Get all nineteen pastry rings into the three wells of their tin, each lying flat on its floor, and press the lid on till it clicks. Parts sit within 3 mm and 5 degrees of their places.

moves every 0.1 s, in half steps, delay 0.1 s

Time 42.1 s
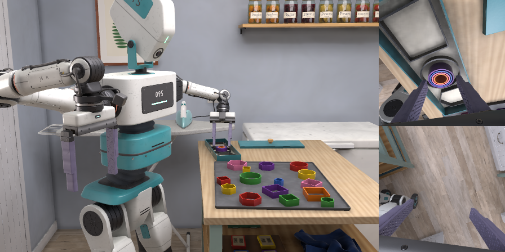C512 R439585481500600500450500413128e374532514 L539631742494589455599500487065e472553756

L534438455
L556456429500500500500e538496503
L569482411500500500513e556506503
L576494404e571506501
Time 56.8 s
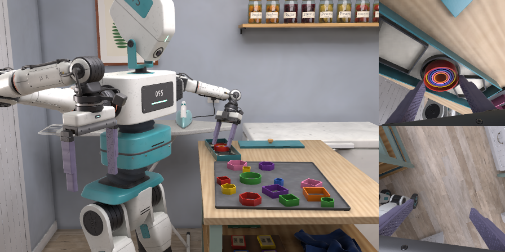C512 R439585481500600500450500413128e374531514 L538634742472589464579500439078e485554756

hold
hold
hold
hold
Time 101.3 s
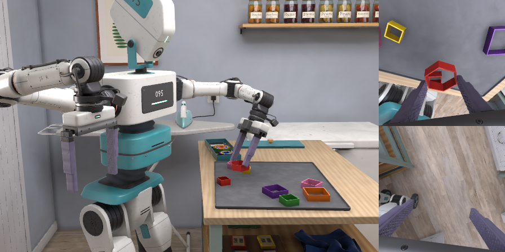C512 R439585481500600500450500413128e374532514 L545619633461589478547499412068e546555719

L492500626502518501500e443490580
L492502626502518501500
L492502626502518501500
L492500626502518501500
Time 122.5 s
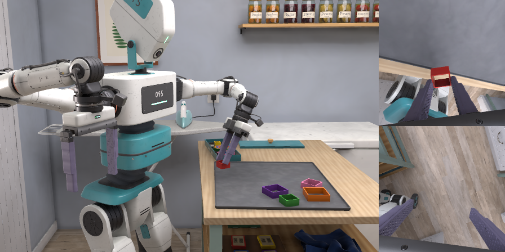C512 R439585481500600500450500413128e374532514 L530619644461589477548499412041e539555728

L501500624502464501500
L502502625503462502500
L505502625502464501500
L505502625502464501500e359488556
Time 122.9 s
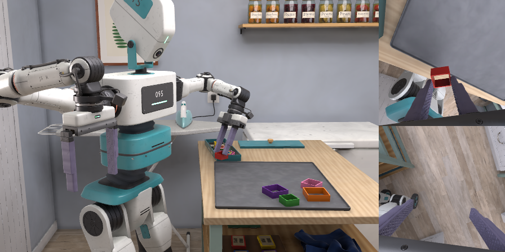C512 R439585481500600500450500413128e374532514 L531619668467589468568499427041e509551750

L505502625502462501500e364494538
L505500625502462501500e371494523
L504502626502462501500e390492508
L506502628503462499500e405496500
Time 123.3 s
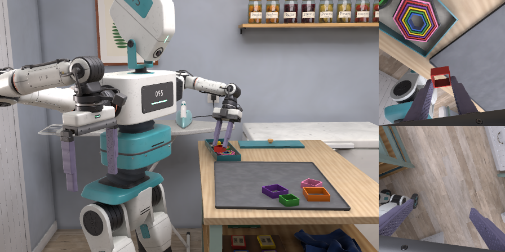C512 R439585481500600500450500413128e374531514 L532619696477589460587499450041e480549756

L508500627503462499500
L508502627502464501500
L506502628502464501500
L506502628502462501500e464500493
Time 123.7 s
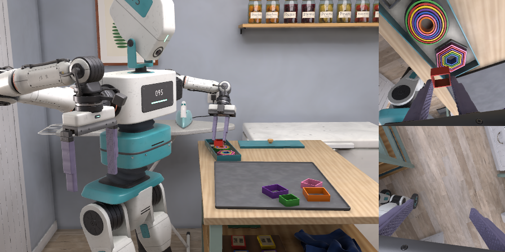C512 R439585481500600500450500413128e374531515 L533619724489589455597500476041e466548755

L507502629503462499500e479506496
L509500630503462499500e496506500
L508502627502466501500e511502502
L507512619502474501500e527506506
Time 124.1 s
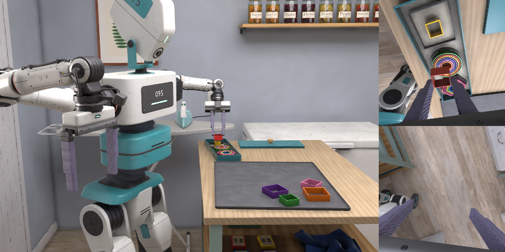C512 R439585481500600500450500413128e374531515 L535619755503589454600500507041e464550754

L505520606502482501500e536512507
L504528572503490499500
L503530535
L504518512
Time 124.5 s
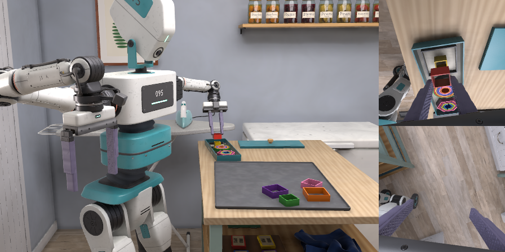C512 R439585481500600500450500413128e374531515 L535625768506589455599500513041e470552755

L503506502502500501500
hold
hold
L502508501
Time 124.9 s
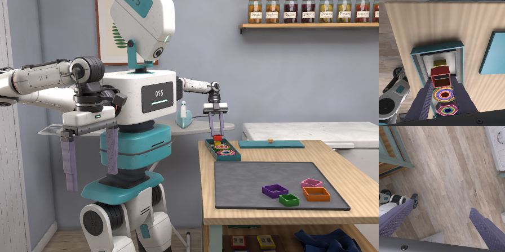C512 R439585481500600500450500413128e374531515 L535625768506589455599500513041e471553756

L502518501
L502526501
L500530500
L500532500
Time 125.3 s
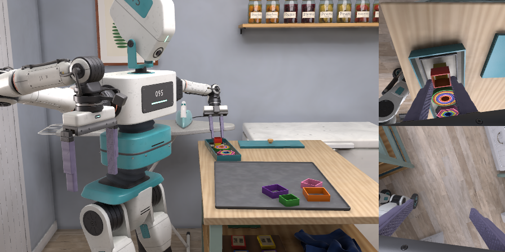C512 R439585481500600500450500413128e374531515 L536630768506589455599500513041e472555756

L500528500500502500510
L500516500500502500507
L500506500
hold
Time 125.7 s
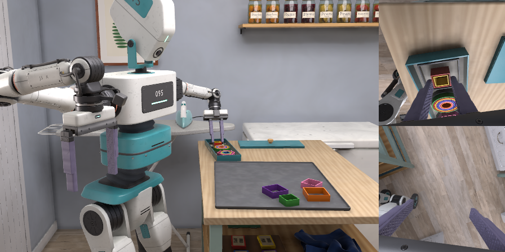C512 R439585481500600500450500413128e374531515 L535634768505589455599500512051e473556756

hold
hold
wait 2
L500484500
L500464496
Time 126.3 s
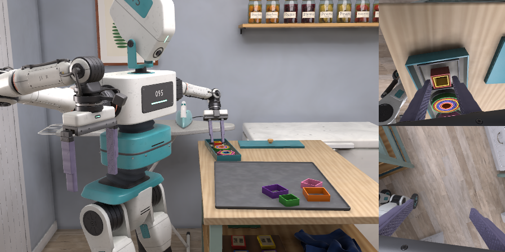C512 R439585481500600500450500413128e374531515 L536634768505589455599500512048e473555756

L507446474
L514438445500498500500e468480498
L521456411
L527480389500498500513
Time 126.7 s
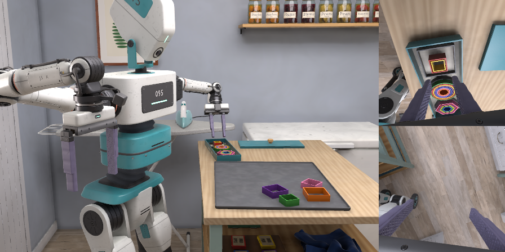C512 R439585481500600500450500413128e374531515 L538622757506589456599500513048e467551755

L530494379
L532498378498496499500
L532500378
L532500378497496501500e524502504
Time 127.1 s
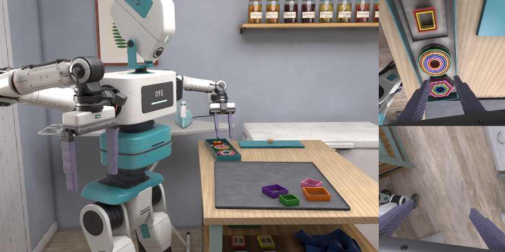C512 R439585481500600500450500413128e374531515 L544621733507590456599500515061e466548755

L534502377497496501500e534504506
L534502377498496499500e542500506
L532500378498496499500e554496504
L532500378498496499500e567502503
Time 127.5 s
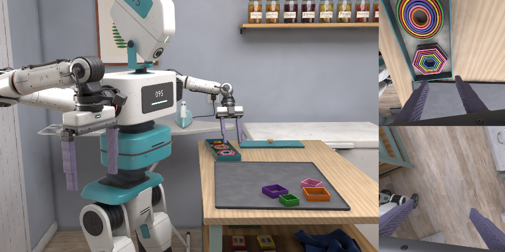C512 R439585481500600500450500413128e374532514 L551621706508590456598500518061e476548756

L532498378498496499500e579502499
L532500378e593504493
L530500379500496500500e602508485
L532500378
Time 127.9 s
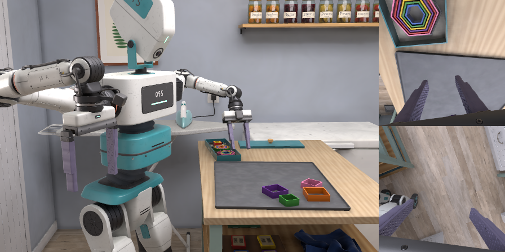C512 R439585481500600500450500413128e374531514 L557621679509589456598500520061e496549754

L530500379498496499500
L530500379498496499500
L533500379498494499500
L532500378
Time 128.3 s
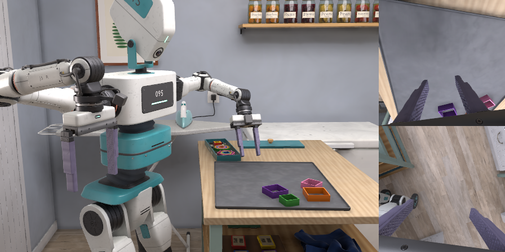C512 R439585481500600500450500413128e374531515 L564621652510589456597500523061e522552744

L532500380498496499500
L532500380500496500500
L532498380500496500500e585508402
L532498378498496499500e574504393
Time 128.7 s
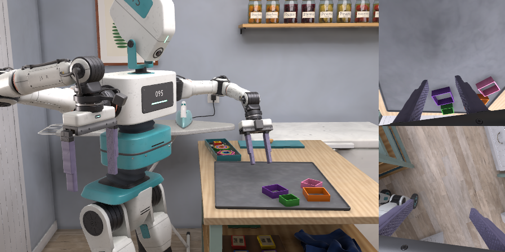C512 R439585481500600500450500413128e374531515 L572621622511590457597501526061e543556723

L532500378499496497500e562504393
L532500380499496497500
L532500380498496499500
L532502380498496499500
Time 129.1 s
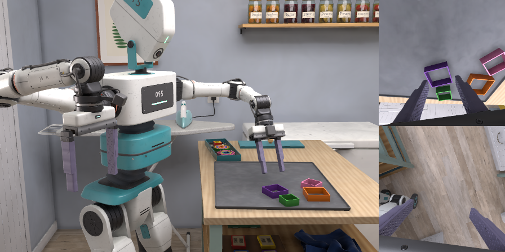C512 R439585481500600500450500413128e374532514 L577621598512589457596500528061e555557698

L531512389
L527522403
L519530438
L511528472
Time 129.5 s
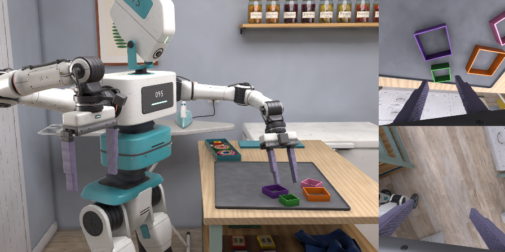C512 R439585481500600500450500413128e374532514 L582625575513589457596500529061e557560676

L507518493
hold
hold
hold
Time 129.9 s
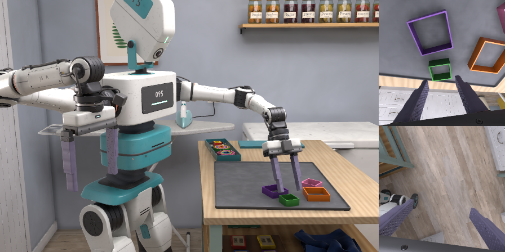C512 R439585481500600500450500413128e374532514 L584628573513589457596500529061e557561675

hold
L500516500500498500500
L500530500
L500530500
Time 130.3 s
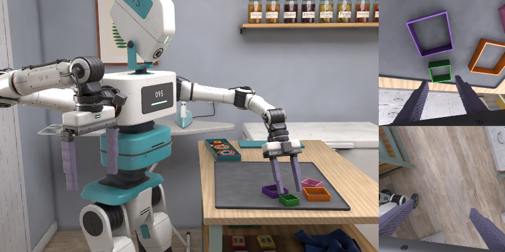C512 R439585481500600500450500413128e374532514 L584631573514589457595500530061e556563675

L500522500500500500486
L500514500
L500506500
hold
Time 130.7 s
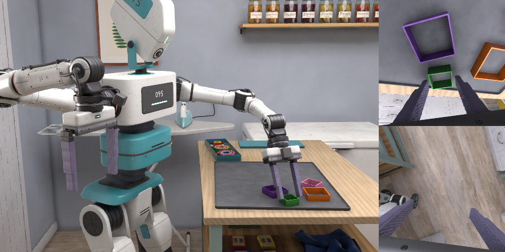C512 R439585481500600500450500413128e374532514 L584634573514589457595500530061e556564675

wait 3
L500500500500500500496
hold
hold
L500484500
L500464504
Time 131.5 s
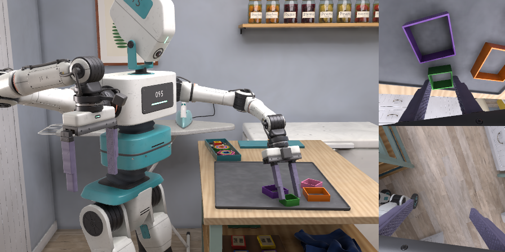C512 R439585481500600500450500413128e374532514 L584633573514589457595500530050e556564675

L495438518
L489428543e504458545
L481446578502502501500
L473476609
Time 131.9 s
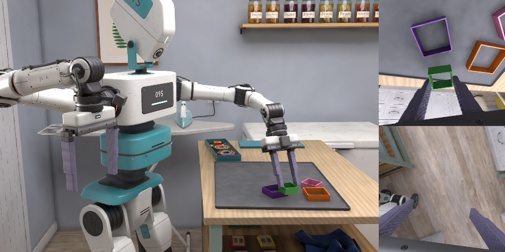C512 R439585481500600500450500413128e374531514 L582621580514589457595499530050e557557685

L468494622499502502500
L467498624499504502500
L467502624502506501500
L467504624
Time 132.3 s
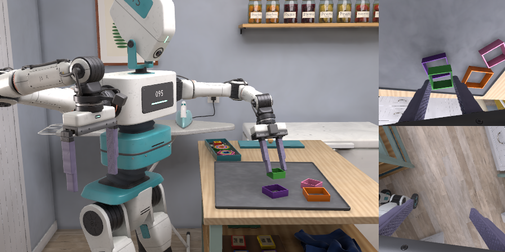C512 R439585481500600500450500413128e374531514 L576619606514589456596499528050e549556713

L469504625502504501500
L469502625501504503500
L467502624501504503500
L467502624502504501500
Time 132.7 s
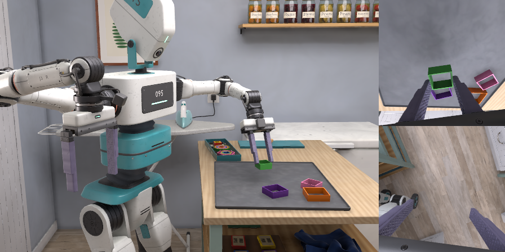C512 R439585481500600500450500413128e374531514 L568619637512589456597500525050e531554736

L467502624502504501500
L467502624502504501500
L469502625502504501500e384486554
L469502625502504501500e383494541
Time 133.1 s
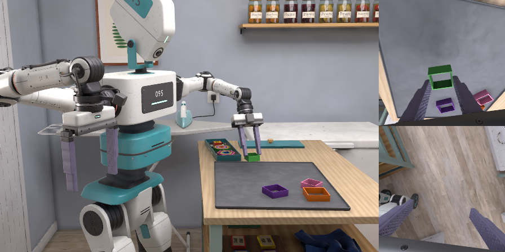C512 R439585481500600500450500413128e374531514 L561619664511589456597499523050e506550751

L470500624501504503500
L470502624501504503500
L467502624502504501500
L467500624502504501500
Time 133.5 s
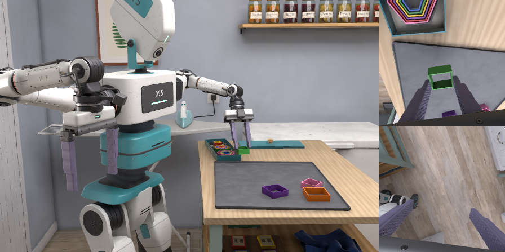C512 R439585481500600500450500413128e374531515 L555619688509589455598500520050e482548756

L470500624500504500500e427506498
L470502624500504500500e441510495
L468502622502504501500e451506495
L468500622503504499500
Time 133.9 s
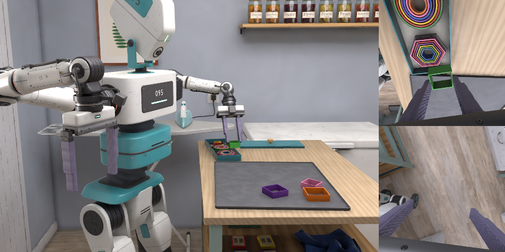C512 R439585481500600500450500413128e374531515 L549619715508589455598500518050e468550755

L470500624503504499500
L470502624502504501500
L470502624
L471502622502502501500e511506502
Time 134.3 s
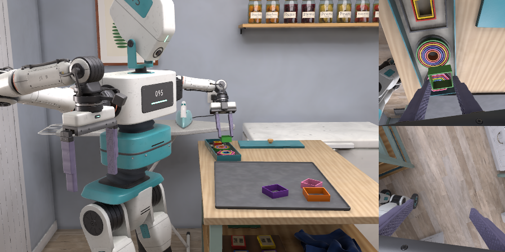C512 R439585481500600500450500413128e374531515 L542619742507589454599500515050e465550755

L471510615e521508504
L475522601503502502500e529512507
L485528567e528512504
L494528534
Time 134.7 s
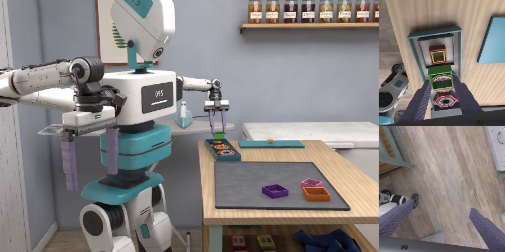C512 R439585481500600500450500413128e374531514 L536622765506589454599500514050e470553755

L500518514503502499500
hold
hold
L501500498
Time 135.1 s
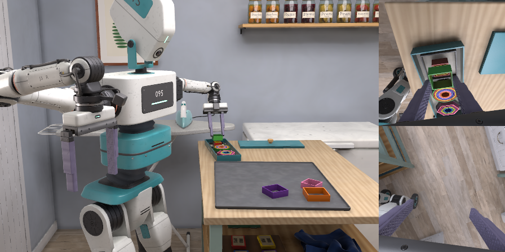C512 R439585481500600500450500413128e374531514 L535625768506589455599500513050e471553756

L501502498
L500508500
L502516501
L502526501
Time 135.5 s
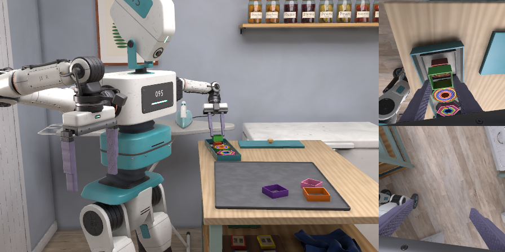C512 R439585481500600500450500413128e374531514 L535626768506589455599500513050e471554756

L500532500
L500532500
L500530500500500500510
L500518500500500500506
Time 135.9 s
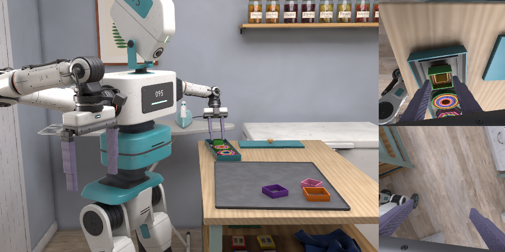C512 R439585481500600500450500413128e374531514 L535634768506589455599500513050e472556756

hold
hold
L500500500
hold
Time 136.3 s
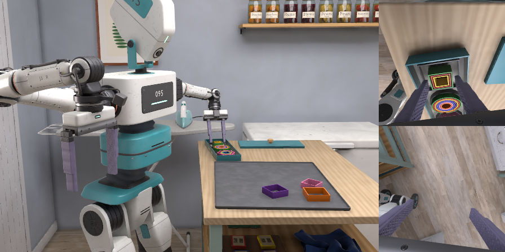C512 R439585481500600500450500413128e374531514 L536634768506589455599500513056e472557756

hold
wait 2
L500484500
L502464497
L512446474
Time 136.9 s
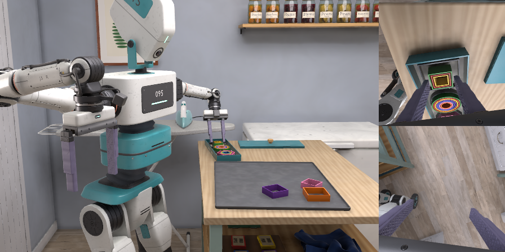C512 R439585481500600500450500413128e374531514 L536632768506589455599500513056e472555756

L526438448500498500500
L542454417500494500500e487484499
L553480396500490500514e491498499
L558496388498488499500
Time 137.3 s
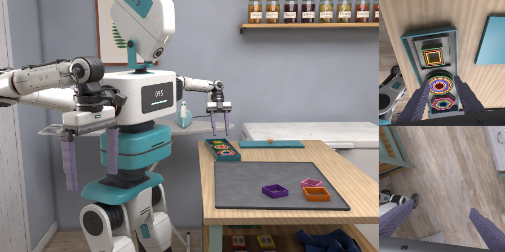C512 R439585481500600500450500413128e374531514 L542621754507590456599500516056e469551755

L560500384498484499500
L560500384498484499500
L560500384498484499500e531500503
L559500386498484499500e546504503
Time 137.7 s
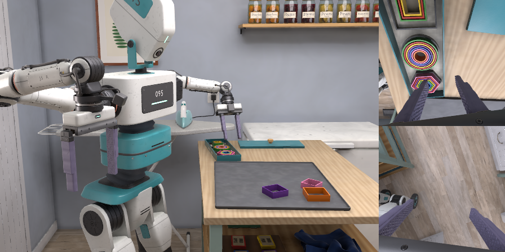C512 R439585481500600500450500413128e374531514 L557621726513590457596500528070e474550756

L561500387498484499500e556500503
L561500387498484499500e570496498
L559500386500484500500e580496494
L557500387500484500500e582504491
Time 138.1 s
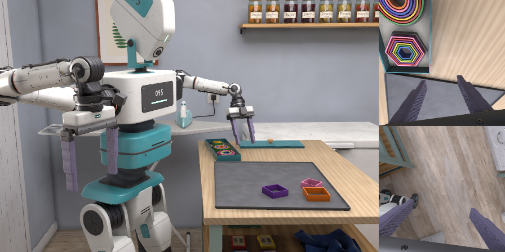C512 R439585481500600500450500413128e374531514 L568621704517590459592500538070e489549755

L558498388498482499500
L560500389498482499500
L559500386498484499500
L559500386498484499500
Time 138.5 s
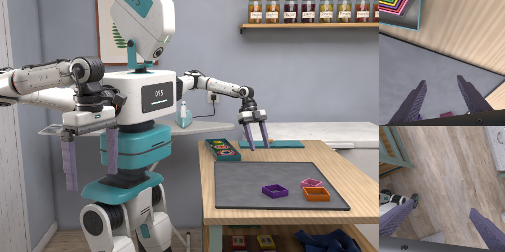C512 R439585481500600500450500413128e374531515 L581621679522589461587500549070e510551750

L558500388500484500500
L558500388500484500500
L558500388499482497500
L557500389499482497500
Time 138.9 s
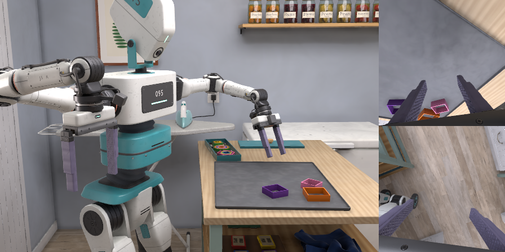C512 R439585481500600500450500413128e374531515 L595621650527589464579500561070e533554735

L559498390500484500500e582510406
L560500389500486500500e575502399
Re500500500 L560502389499486497500
L556510395499488497500
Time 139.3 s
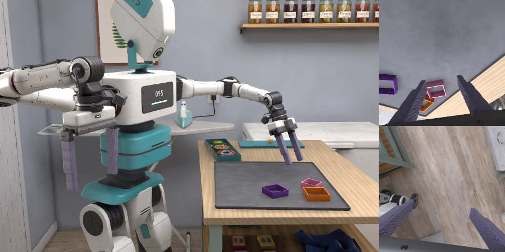C512 R439585481500600500450500413128e374532514 L606622628530590467573500568070e549555712

L547518409
L531530441
L517530473498498499500
L506520494
